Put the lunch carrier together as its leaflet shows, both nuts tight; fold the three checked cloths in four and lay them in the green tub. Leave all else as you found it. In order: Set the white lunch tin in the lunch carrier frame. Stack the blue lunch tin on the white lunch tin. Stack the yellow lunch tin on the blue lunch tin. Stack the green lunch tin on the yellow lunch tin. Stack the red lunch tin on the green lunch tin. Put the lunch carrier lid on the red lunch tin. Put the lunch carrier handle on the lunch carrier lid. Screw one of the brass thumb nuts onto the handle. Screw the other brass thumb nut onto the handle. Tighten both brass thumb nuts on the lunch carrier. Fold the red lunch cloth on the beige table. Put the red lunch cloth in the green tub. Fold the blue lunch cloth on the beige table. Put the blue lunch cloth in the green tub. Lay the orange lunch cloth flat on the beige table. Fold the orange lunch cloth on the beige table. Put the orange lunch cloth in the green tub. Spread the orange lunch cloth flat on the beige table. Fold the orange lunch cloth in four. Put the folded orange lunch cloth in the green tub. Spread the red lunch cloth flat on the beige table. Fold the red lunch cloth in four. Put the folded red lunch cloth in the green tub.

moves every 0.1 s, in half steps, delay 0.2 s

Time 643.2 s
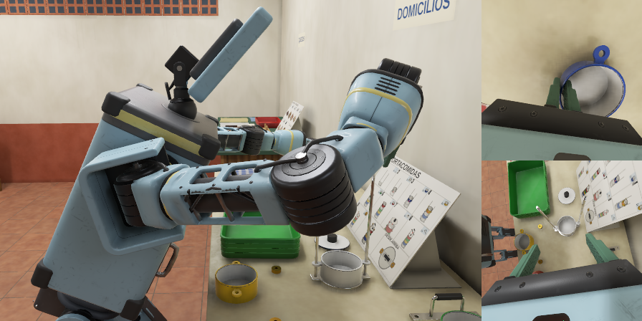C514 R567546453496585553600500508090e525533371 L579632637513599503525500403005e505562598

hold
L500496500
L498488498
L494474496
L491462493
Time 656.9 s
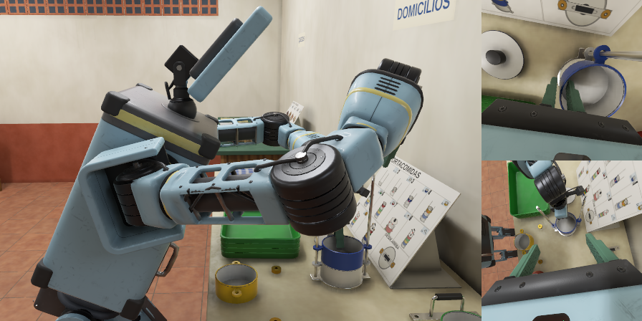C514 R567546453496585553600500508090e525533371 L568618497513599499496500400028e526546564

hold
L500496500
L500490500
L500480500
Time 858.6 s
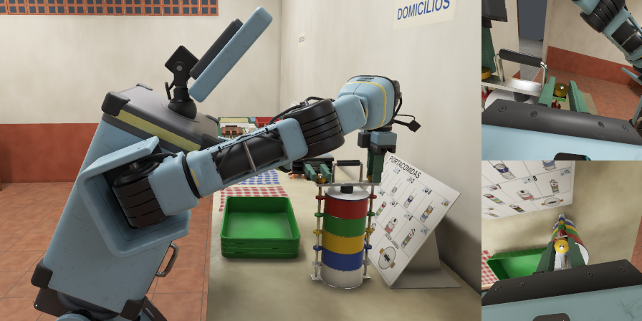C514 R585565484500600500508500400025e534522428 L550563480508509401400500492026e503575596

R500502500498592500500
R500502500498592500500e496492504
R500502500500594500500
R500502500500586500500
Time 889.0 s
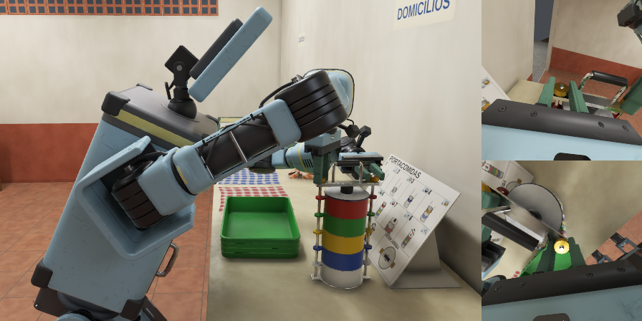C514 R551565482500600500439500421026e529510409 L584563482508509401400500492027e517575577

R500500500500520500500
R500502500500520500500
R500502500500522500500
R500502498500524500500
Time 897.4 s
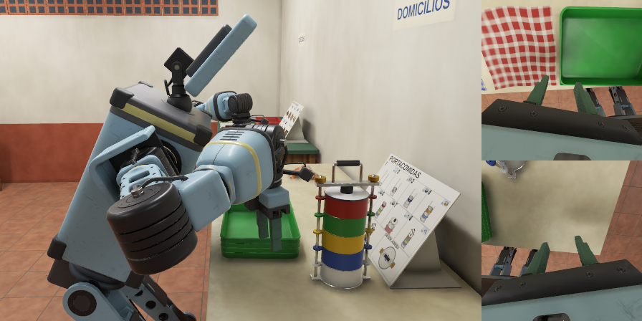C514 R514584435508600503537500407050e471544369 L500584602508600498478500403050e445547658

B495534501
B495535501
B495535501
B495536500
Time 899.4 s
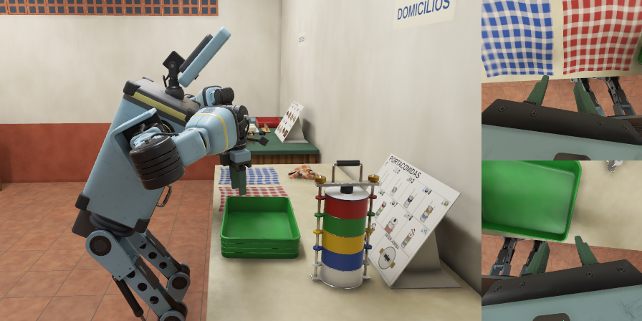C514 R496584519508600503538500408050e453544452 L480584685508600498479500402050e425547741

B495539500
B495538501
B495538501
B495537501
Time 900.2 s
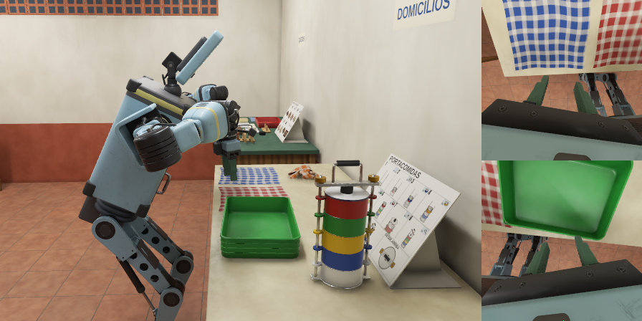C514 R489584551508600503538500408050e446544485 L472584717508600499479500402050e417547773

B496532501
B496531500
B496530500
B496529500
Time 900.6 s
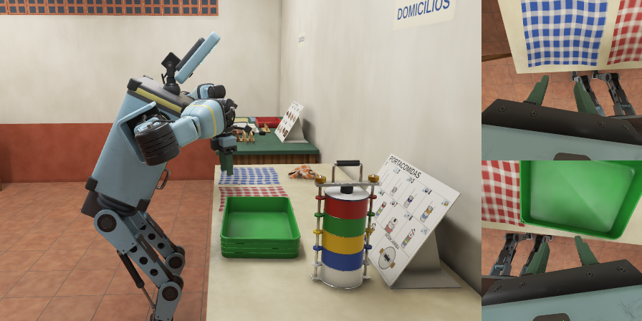C514 R485584565508600503539500408050e443544499 L469584732508600499479500402050e413547787

B496528501
B497526501
B497524501
B497523500
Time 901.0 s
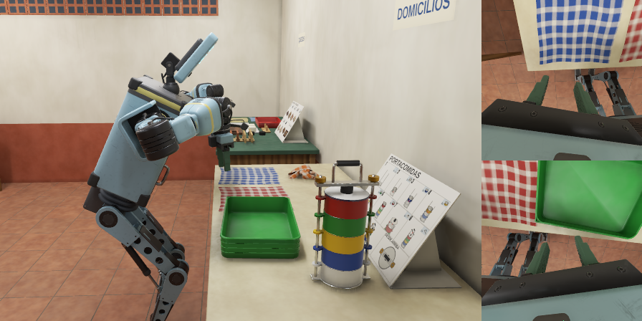C514 R483584576508600503539500408050e441544508 L466584743509600499479500402050e410547797

B497521500
B497520500
B497519501
B498517500
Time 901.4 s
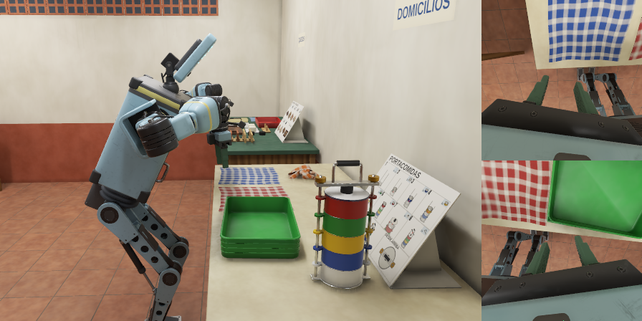C514 R481584586508600503539500408050e439544518 L463584752509600498479500402050e408547806

B498515500
B498513500
B499511501
B499510500
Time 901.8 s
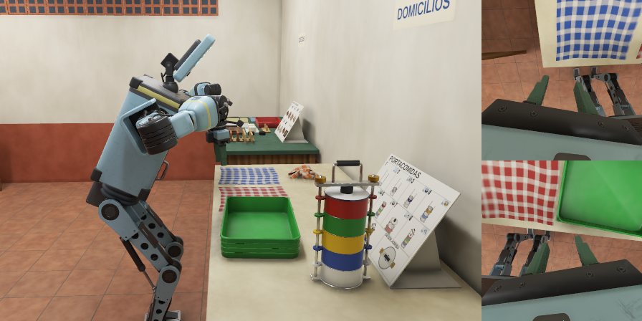C514 R479584594508600503539500408050e437544527 L461584760508600499480500402050e405547815

B499508500
B499506500
B499504500
B500503500
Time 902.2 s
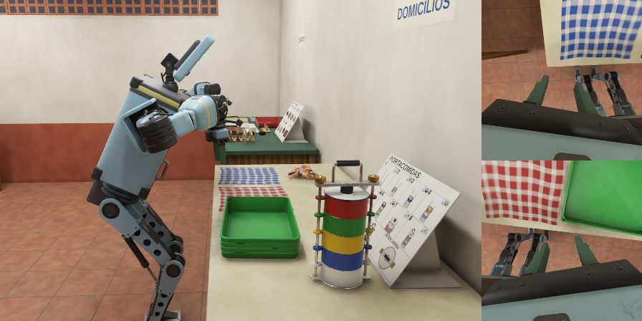C514 R478584597508600503539500408050e436544530 L461584764509600498480500402050e405547819

hold
hold
hold
hold
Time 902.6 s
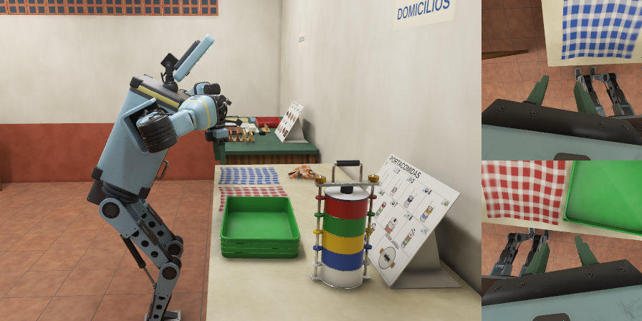C514 R478584598508600503539500408050e436544531 L461584764508600499480500402050e404547820

hold
hold
E500504
E500521
E500542
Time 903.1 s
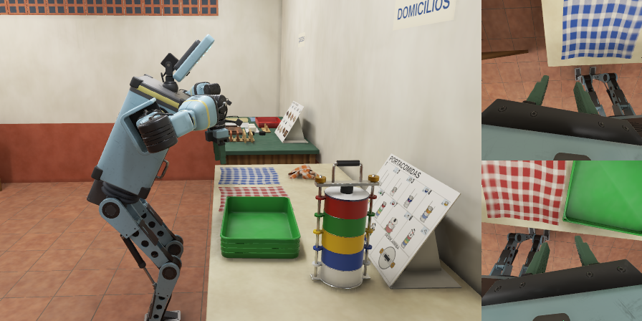C514 R478584598508600503539500408050e436544531 L461584764508600499480500402050e405547820

E500554
E500545
hold
hold
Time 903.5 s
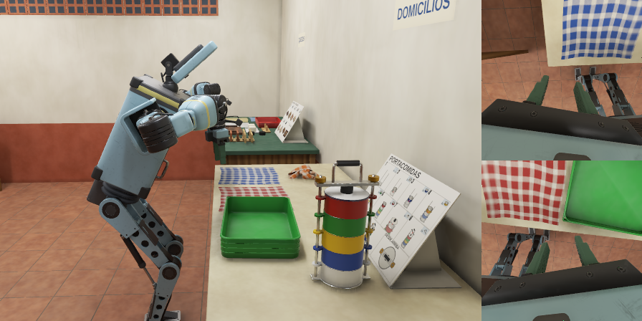C514 R478584598508600503539500408050e436544531 L460584764508600499480500402050e405547820

hold
hold
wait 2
R500502502500496500500 L501504490500504500500
R502506504500492500492 L504508476500508500492
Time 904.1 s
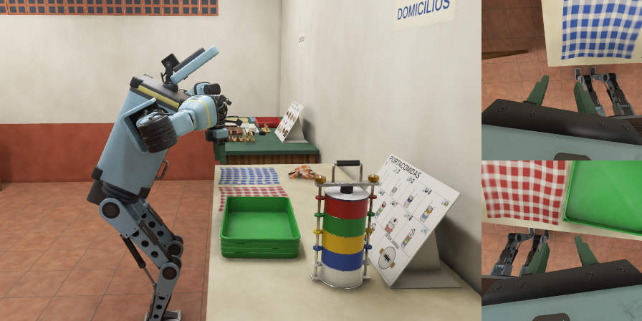C514 R478584598508600503539500408050e436544531 L460584764508600499480500402050e405547820

R503512506498486502500 L508514459502516502500
R505516509498478502500 L512518441502524502500
R505520511500472502500 L516524423502530502500
R505522511498468502500 L517528411502534502500
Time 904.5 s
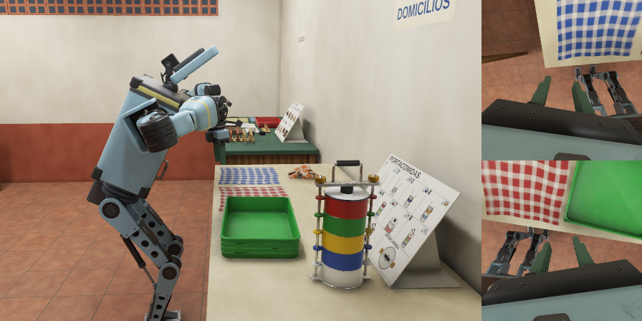C514 R478585599507600503545499411042e437544532 L461585759508600499473501404042e410547819

R507524513498464502500 L517530409502536502500e609500461
R507524515498464502500 L517528411500534500500e601498452
R505524515498464502500 L517528409500534500500
R505522513498466502500 L518530407502536502500
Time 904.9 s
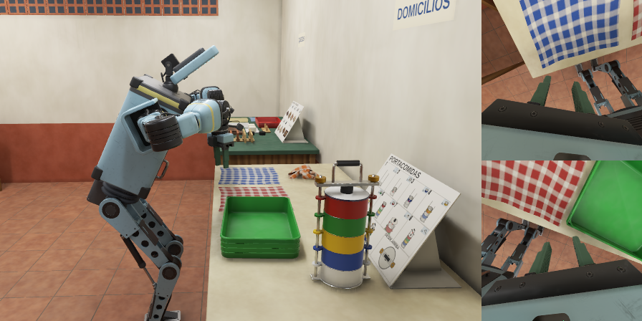C514 R479590601505600503565499424042e441544533 L465591741506600499450502413042e433547813

R507522513498466502500 L517528409502536502500
R507524513500466502500 L517528409502536502500
R505524513500466502500 L517530409500536502500
R505524513498466502500 L517530409500536502500e565512418
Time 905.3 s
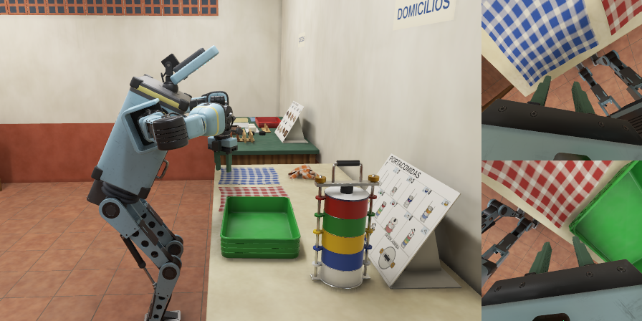C514 R481596605503600502585499447042e446544535 L469598719504600499426502432042e460550793

R507524513498466500500 L517528411502534502500
R505524513498466500500 L517528411502534500500
R503530508498468502500 L517530411500534500500
R503538508500472502500e515502508 L515530413500534502500
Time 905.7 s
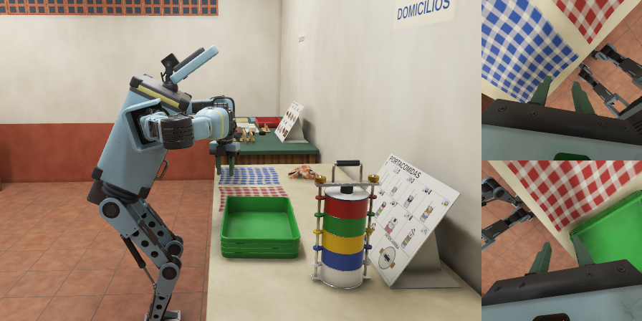C514 R482600607501600501594499467042e450544537 L473604702501600499413501451042e470552779

R502548504500476500500 L514536425500532502500
R498556500500478500500 L511540437500528500500
R496562500500480500500 L507548454500522500500
R498562498500482500500 L502554466500516500500
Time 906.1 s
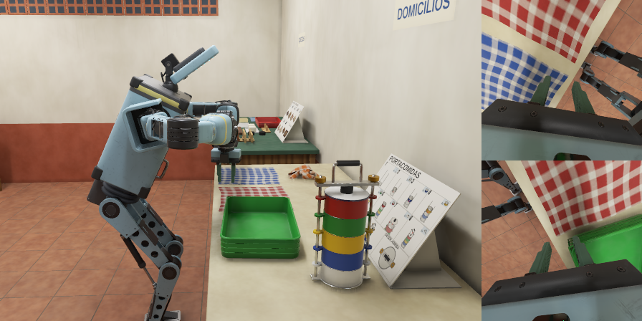C514 R483609609500600500599500488042e453546538 L476611683500600500403500475042e478556760

R498554498500484500500 L500554478500512498500e502522476
R498544498500486498500 L500544484500510498500
R498532498500490498500 L499532490500508500500
R498520500 L499520492
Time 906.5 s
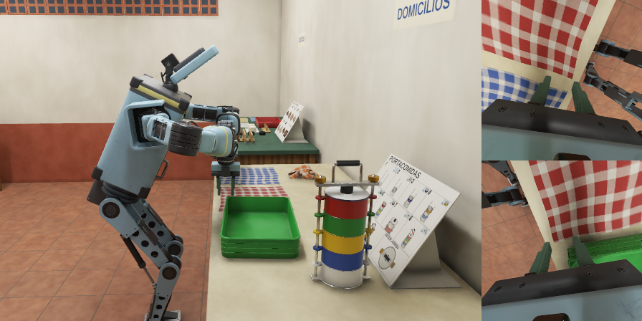C514 R482622608499600500600501503042e455550539 L477622675500600500401500489042e480562752

R498510500500498500500 L500508496498502500500
R500502500 L500502500
hold
hold
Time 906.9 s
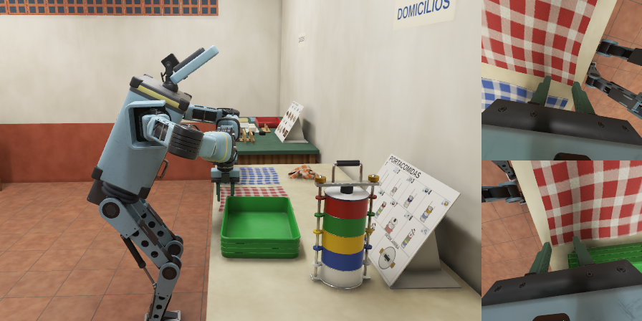C514 R482627608500600500600500508042e455552539 L477627673500600500400500493042e480565750

R500502500 L500502500
R500506500 L500506500
R502512498 L500512502
R502516498 L500516502
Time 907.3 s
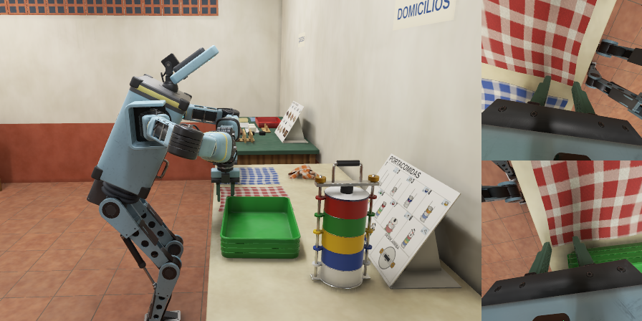C514 R482627608500600500600500508042e455552539 L477628673500600500400500493042e480565750

R502520496 L500522502
R503524494 L498524502
R502522496e504498500 L498520500
R502518498e504498500 L500518500
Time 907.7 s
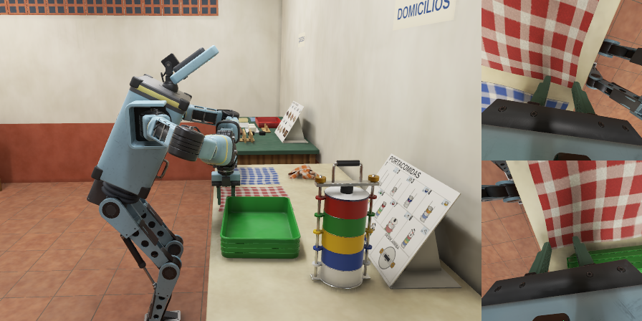C514 R483631607500600500600500508042e455553539 L477632674500600500400500493042e479567750

R502512498 L500514502
R500508498 L500508502
hold
hold
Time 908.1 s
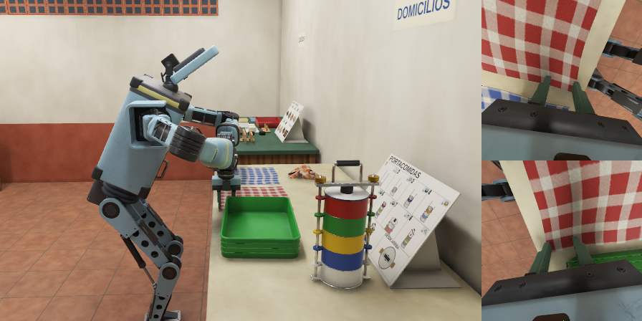C514 R483635607500600500600500508042e456554540 L477635674500600500400500493042e479569750

R500500500
hold
hold
R500502500 L500502500
R500504500 L500504500
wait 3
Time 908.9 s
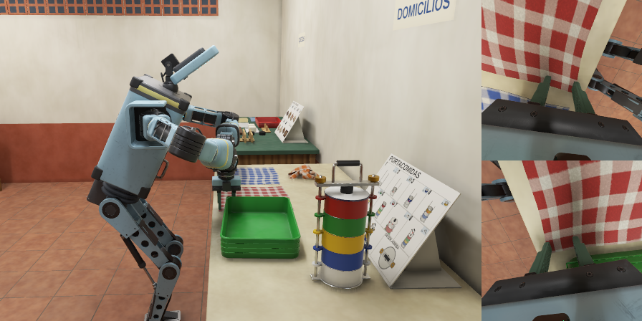C514 R483635607500600500600500508042e456554540 L477636674500600500400500493042e479569750

R500502500 L500502500
R500504500 L500504500
hold
hold
L500502500
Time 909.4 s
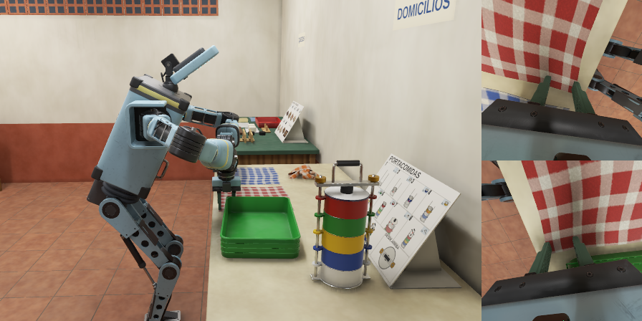C514 R483636607500600500600500508042e456554540 L477636674500600500400500493042e479570750

L500504500
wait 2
R500502500500500500493 L500504500500500500493
hold
L500502500
hold
R500502500500500500495 L500502500500500500496
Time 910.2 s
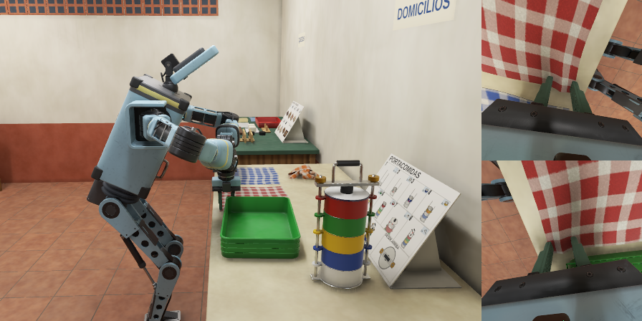C514 R483636607500600500600500508035e456554540 L477636674500600500400500493035e479570750

hold
hold
hold
R500502500502500502494 L500502500500500500493
hold
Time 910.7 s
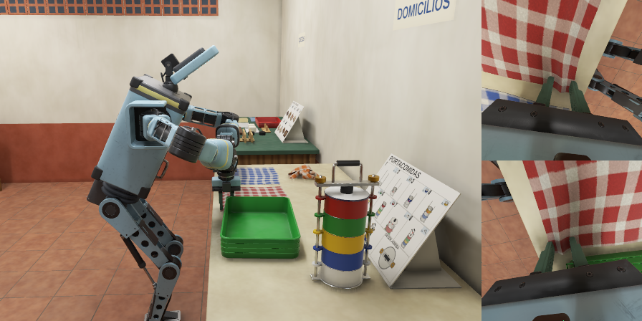C514 R483636607501600500600499508031e456554540 L477636674500600500400500493031e479570750

R500502500500500500500
hold
R500502500500500500495 L500502500500500500495
hold
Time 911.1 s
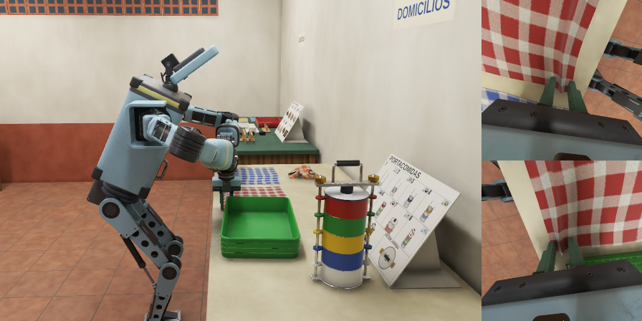C514 R483636607500600500600500508025e456554540 L477636674500600500400500493024e479570750

hold
hold
R500502498500500500494 L500502500500500500494
hold
hold
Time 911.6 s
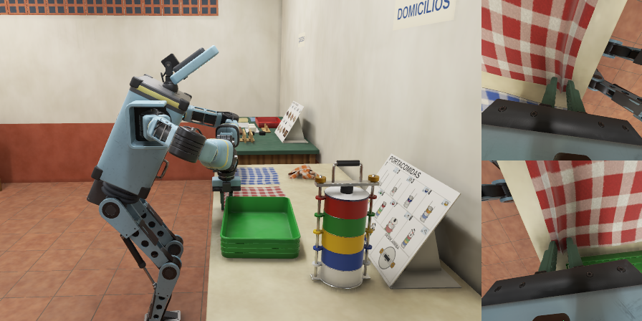C514 R483636607500600500600500508014e456554540 L477636674500600500400500493013e479570750

hold
R500502500500500500496 L500502500500500500496
hold
hold
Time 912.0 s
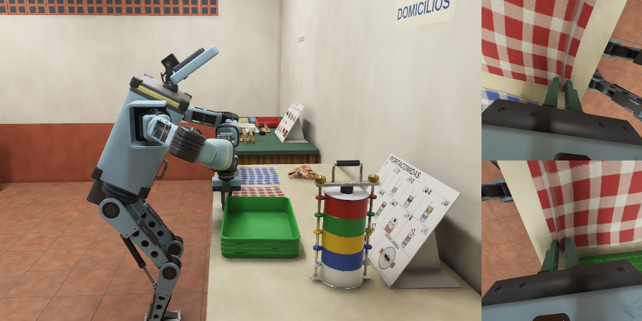C514 R483636607500600500600500508010e456554540 L477636674500600500400500493008e479570750

hold
R498502500500500502497 L502502500500500500497
hold
R500502500500500500500 L500502500500498500504
hold
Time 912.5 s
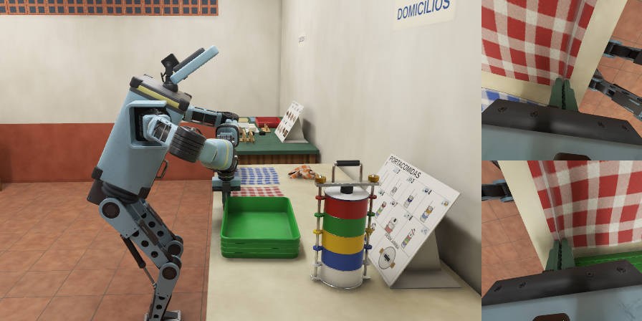C514 R483636607500600500600500508003e456554540 L477636674500600500400500493003e479570750

R500502500500500500495 L500502500500500500495
hold
hold
hold
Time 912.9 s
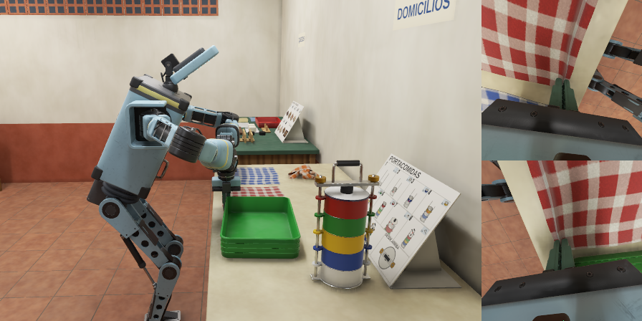C514 R483636607500600500600500508002e456554540 L477636674500600500400500492002e479570750

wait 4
R504488498 L504488500
R510472499 L508474501
R514464501 L514464501
R516464502 L516464502
R520466500 L520464500
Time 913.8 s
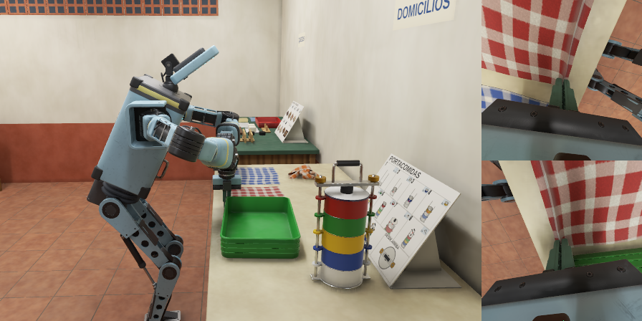C514 R484632607500600500600500508002e455553540 L478633674500600499400500492002e479567751

R526464501 L526464501
R532464501 L532464501e504472500
R538466504 L536466502e504472498
R540470502 L540468502
